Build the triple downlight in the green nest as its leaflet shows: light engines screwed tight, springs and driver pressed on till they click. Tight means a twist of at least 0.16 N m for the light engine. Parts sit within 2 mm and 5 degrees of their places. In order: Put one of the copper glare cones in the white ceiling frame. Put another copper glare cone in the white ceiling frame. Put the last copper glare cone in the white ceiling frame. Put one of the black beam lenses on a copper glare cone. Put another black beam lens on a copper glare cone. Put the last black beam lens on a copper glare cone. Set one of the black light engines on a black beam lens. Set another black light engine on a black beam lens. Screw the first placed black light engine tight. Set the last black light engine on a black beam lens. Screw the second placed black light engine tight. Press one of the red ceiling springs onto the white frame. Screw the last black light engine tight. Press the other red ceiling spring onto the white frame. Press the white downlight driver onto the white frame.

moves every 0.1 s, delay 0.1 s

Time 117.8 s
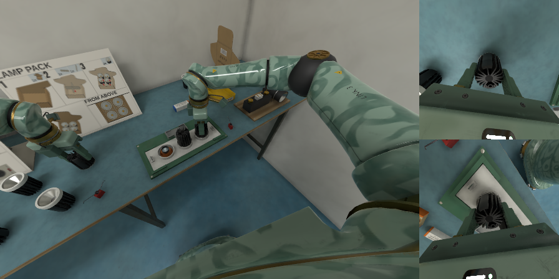C552 R494615353501600500498500400054e560543329 L381618319500600501599499516054e379536251

R499499499500517501500e500499500
hold
hold
R499499499500500500512
hold
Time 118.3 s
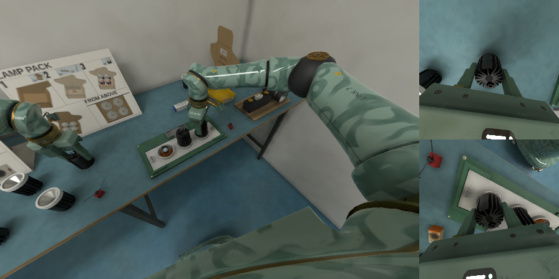C552 R494616353501600500472500404054e560544329 L381618319500600501599500516054e379536251

hold
hold
hold
R500499499500485500500
R500499499500463500500
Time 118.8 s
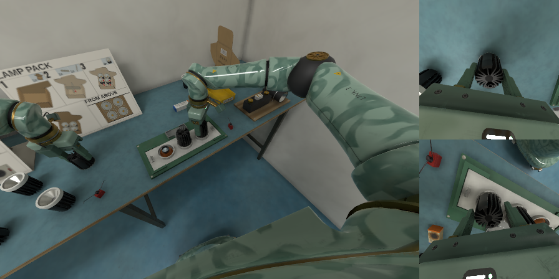C552 R493615353501600500475500403066e560544329 L381618319500600501599500516054e379536251

R500499500500450501500
R501500500500446500500
R501499500500446500500
R500499499500446500500
R500500499500447500500
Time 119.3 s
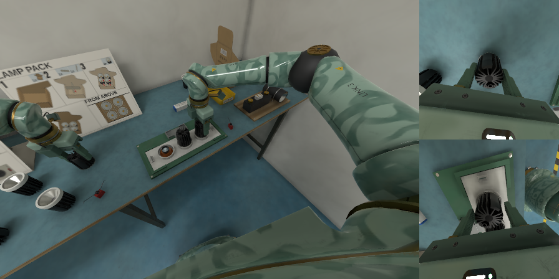C552 R494615353500600499565499424066e559541329 L381618319500600501599499516054e379536251

R500500499500447500500
R500499500500446500500
R500499500500446500500
R500499500500446501500
R501499499500446501500
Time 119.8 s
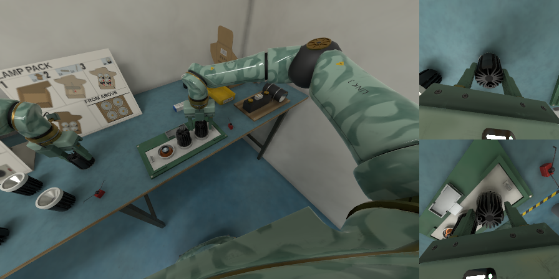C552 R493615353501600499598499518066e558538329 L381618319500600501599499516054e379536251

R501499499500447500500
R500499499500447500500
R500499500500446501500
R500500500500446501500
R501500499500446500500
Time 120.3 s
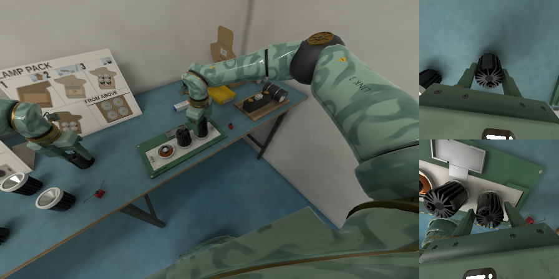C552 R493615353500600499535501594066e557535329 L381618319500600501599499516054e379536251

R500499499501446500500
R500499499500447500500
R500499500500447500500
R500499500500446500500
R500500499500446500500
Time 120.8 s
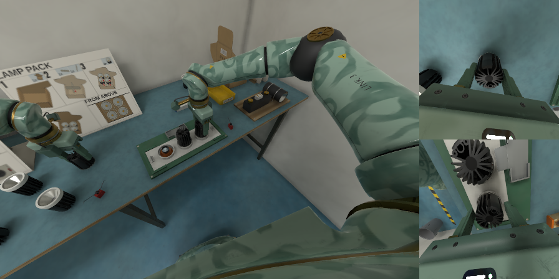C552 R493615353501600500438500578066e556533328 L381618319500600501599499516054e379536251

R501500499500446500500
R501499500500446500500
R500499500500447500500
R500499499500447500500
R500499499500461500500
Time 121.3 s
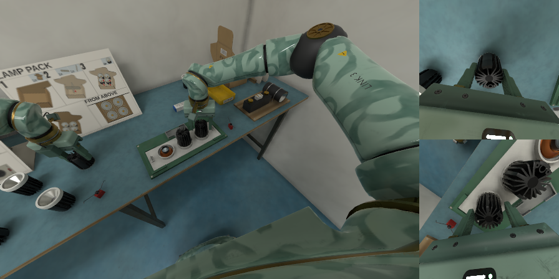C552 R493615353501600500401501486066e555532328 L381618319500600501599499516054e379536251

R500500500500483500500
R501500500500496500500
R501499499500500500475
hold
hold
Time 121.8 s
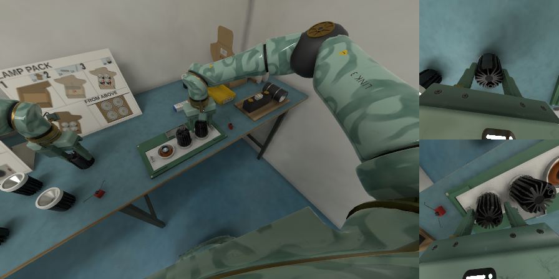C552 R494615353501600500408501462053e555531328 L381618319500600501599499516054e379536251

hold
hold
R499500499500513500500
R499500500500534500500
R499500500500546500500
R500500500500550500500
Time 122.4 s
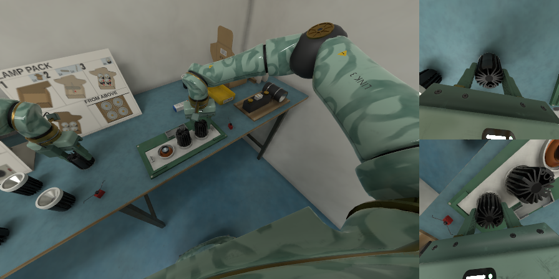C552 R493615353501600500400501494052e555532328 L381618319500600501599500516054e379536251

R500500500500551500500
R500500500500550500500
R500500499500549500500
R500500499500550500500
R501500499500550500500e500500500
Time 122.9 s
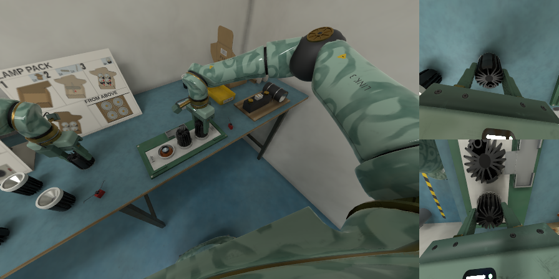C552 R493615353501600500438501578052e556534328 L381618319500600501599499516054e379536251

R501500499500550500500
R501500499500550500500
R501500499500550500500
R500500499500549500500
R500500499500549500500
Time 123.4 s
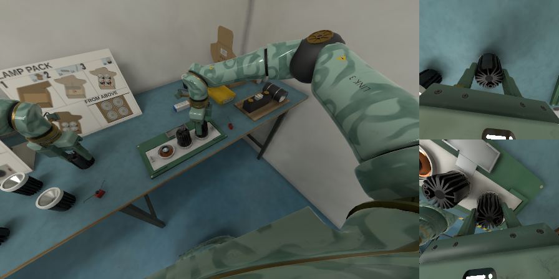C552 R493616353500600500529500596052e557535328 L381619319500600501599500516054e379536251

R500500499500550500500
R500500498500550500500
R500500498500550500500
R500500498499549500500
R500500498499549500500
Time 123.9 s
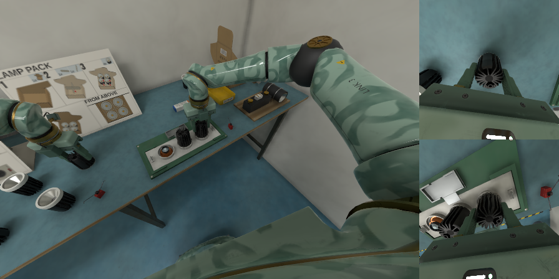C552 R493616353500600500595500532052e558537329 L381619319500600501599500516054e379536251

R500500498500550500500
R499500498500545500500
R499499498499538500500
R499499498499530500500
R499499498499522500500
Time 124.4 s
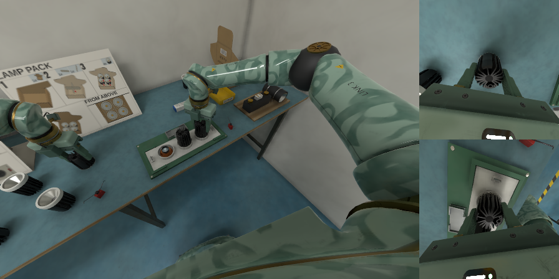C552 R494616353501600500587499451052e558540329 L381619319500600501599500516054e379536251

R499499498500514500500
hold
hold
R500499499500500500500
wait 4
R500499499500500500514
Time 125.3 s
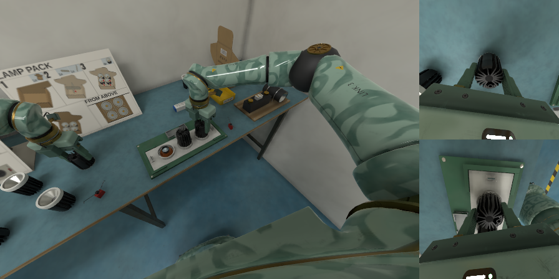C552 R494616353501600500578500438052e559540329 L381619319500600501599499516054e379536251

hold
hold
hold
R500499500500490500500 L501496499
R499499499499469500500 L501490500500499500500
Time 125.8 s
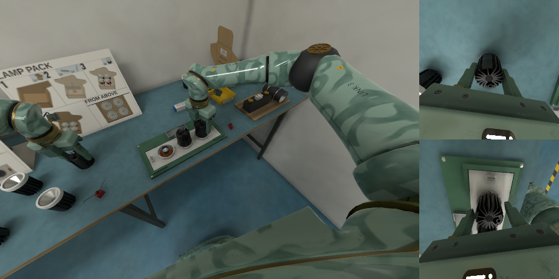C552 R494616353501600500580499439066e559540329 L381618319500600501599499516054e379536251

R499498498499453501500 L506485501500496500500
R500497499500447501500 L517481503500490500500
R500495499500457500500 L528480505500485500500
R500491499500479500500 L537481506500483500500
R501485500500495500500 L542483506500482500500
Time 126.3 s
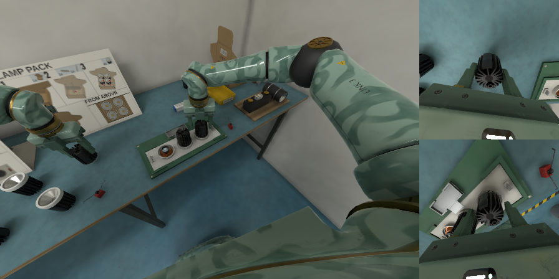C552 R493614353501600499599500513066e558538329 L390610320500600501594499533054e380532251

R501478500 L545486506500483500500
R506473502503499501500 L547487506500483500500
R517473507508497503500 L547489506500483499500
R527477511512496504470 L546491505500483499500
R535485512513496504500 L546493504500483500500
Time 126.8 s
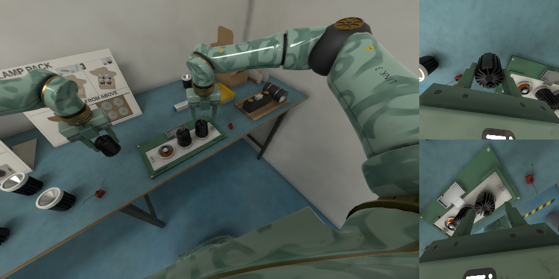C552 R498602355497600508598501517066e564530328 L415603324500600501578499563054e386528259

R537492512513495504500 L546495505500483500500
R537499510513495503500 L547497505500482500500e522497521
R536507508514496503500 L547499505500482500500
R534514506514496503500 L547501505500483500500
R529518505513496503500 L544504505500484499500
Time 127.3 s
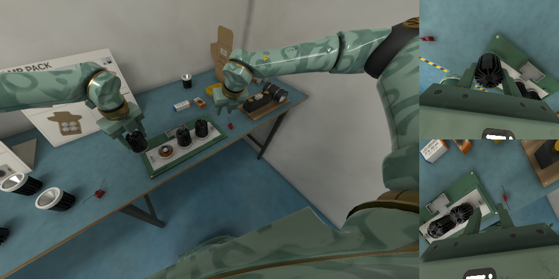C552 R518601361489594533596502527036e589529322 L441602327500600500553500585054e397527270

R522521504511496502500 L539506505501484499500
R514520503509497501500 L532508504501485500500
R508517501506498501500e508508496 L522509503500488500500
R504510500504499501500 L512507501500492500500
R501504500 L505503500
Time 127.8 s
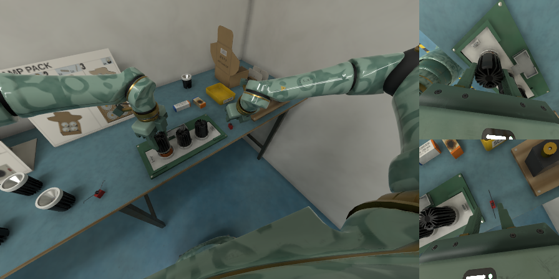C552 R527611362483587547595501533036e601536317 L458606329500600500528500596054e409531279

hold
hold
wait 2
L499499499
hold
hold
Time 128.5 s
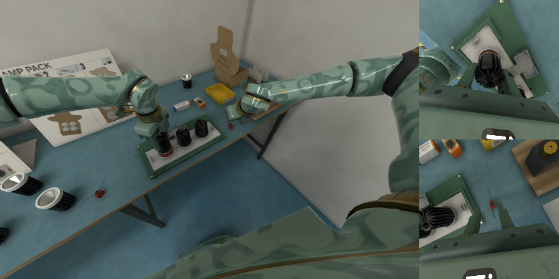C552 R527612362483586548595500533036e601537317 L459607329500600500527500596054e410532279

hold
R500504505501495500500 L499502499500500499500
R500510510501491500500 L499505499
R499517509501493500500 L499506500
R499521507 L500505500
R499522504 L500504499
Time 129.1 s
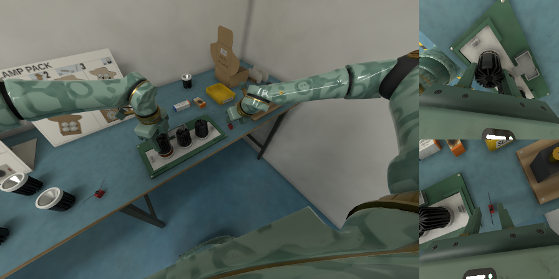C552 R527616366479586547591500541036e601539317 L458609329501600500527500596054e409533279

R499519503 L500504499
R499514502 L500505499
R499510501 L500505500
R500505500 L500504500
L501503499
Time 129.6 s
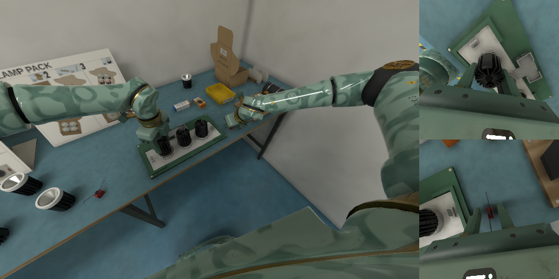C552 R526626368479586547591500541036e598544319 L458612329501600500527500596054e410535279

hold
L500501499
hold
R500499499500500500464
hold
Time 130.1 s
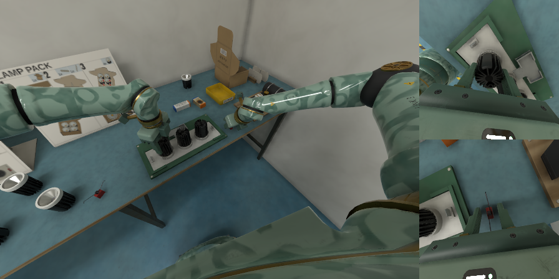C552 R526626368479586547591500541036e598545319 L458613329501600500527499596053e410536280

hold
hold
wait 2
L499501499500522500500
L499501499500545500500
L499501499500552500500
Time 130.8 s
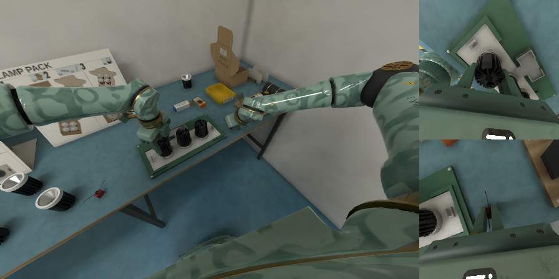C552 R526626368479586547591500541011e598545319 L458613329501600500540499592053e410535280

L499501500501553500500
L499501500501553500500
L500501500501553500500
L500501500501553499500
L500501500501553499500
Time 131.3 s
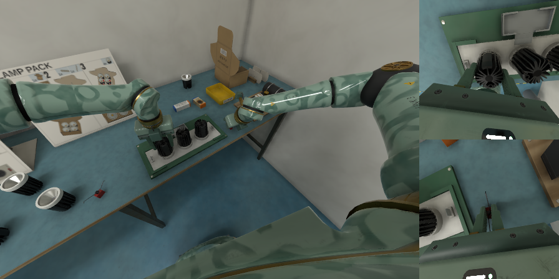C552 R526626368479586547591500541011e598545319 L458613329501600500599499516053e411533280

L500501500501553499500
L500501500500554499500
L500501500500554499500
L500501499500553499500
L500501499500553499500
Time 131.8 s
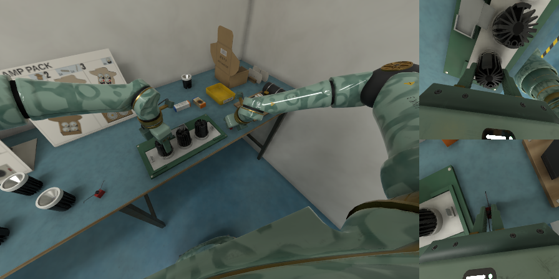C552 R526626368479586547591500541011e598545319 L458613329501600500566500425053e412531280

L500501499500553499500
L500501499500553500500
L500501499500553500500
L500501499500553500500
L500501499501554500500
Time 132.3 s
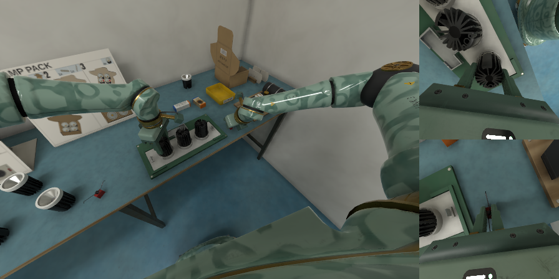C552 R526626368479586547591500541011e598545319 L458613329501600500472501404053e412530280

L500501499501554500500
L500501499501553500500
L500501499501553499500
L500501498500550499500
L500501498500531499500
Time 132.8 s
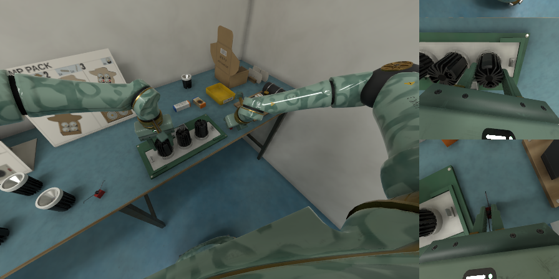C552 R526626368479586547591500541011e598545319 L458613329501600500404501473053e413528280

hold
L500501498500502499500
hold
L500499499500500500500
hold
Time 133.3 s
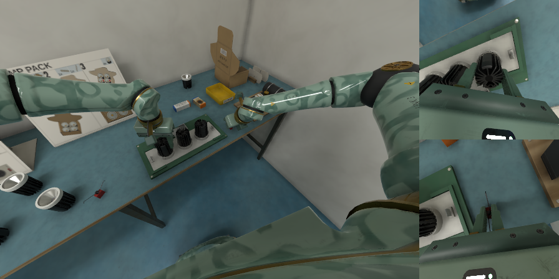C552 R526626368479586547591500541011e598545319 L459613329501600500400501500053e413528280

hold
hold
L500499499500500500513
hold
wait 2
L500500500500498500500
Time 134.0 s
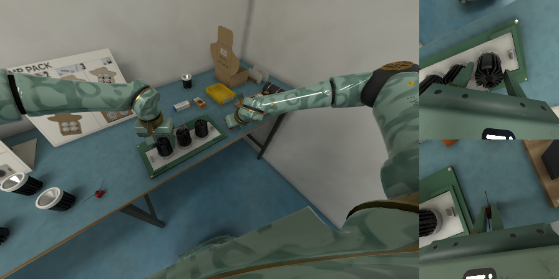C552 R526626368479586547591500541011e598545319 L459613329501600500400501500066e413528280

L500501499500482499500
L500501499500460499500
L500501499500449500500
L500500500499447500500
L501499500499447500500
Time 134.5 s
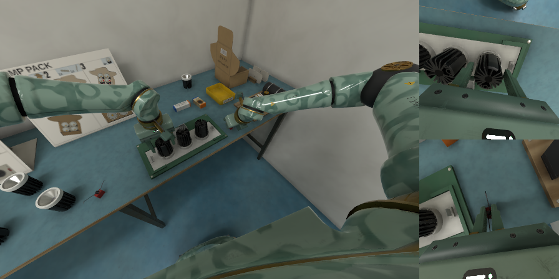C552 R526626368479586547591500541011e598545319 L459614329501600500418501443066e413529280

L500499499500447500500
L500500499500447500500
L500500500500447500500
L500499500500446500500
L500499499500446500500
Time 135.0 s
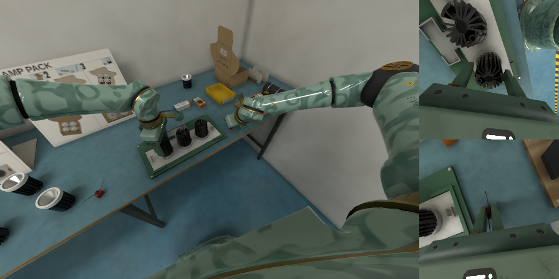C552 R526626368479586547591500541011e598545319 L459613329501600500506500400066e412531280

L500500499499447500500
L500500500499447500500
L500499500500447501500
L500499499500447501500
L500500499500447500500e499502500
